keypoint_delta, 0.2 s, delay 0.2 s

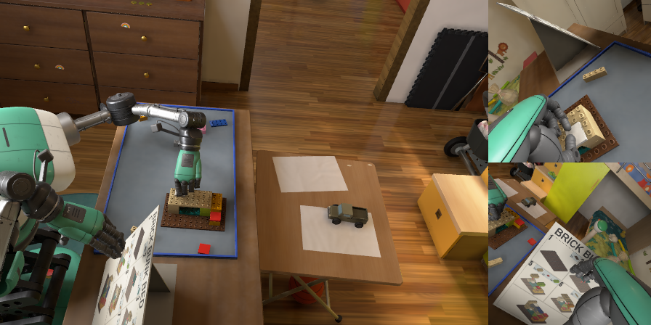R -239 790 505, 0 100 0, 100 0 3, 96, tips 15 -12 123, 21 106 124, 4 106 125, -13 107 122, -28 104 102. L -78 974 823, 0 100 0, 1 0 100, 0, tips 18 -36 106, 19 -58 107, 7 -44 71, -10 -40 63, -21 -39 56. Base. Camera 1821, 8 71 70, 99 -11 0

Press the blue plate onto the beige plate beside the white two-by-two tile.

R499499500500501500500500500 L499493500501500508501500491t500506500i499495501m500500502r500500503l500499503 B500500500
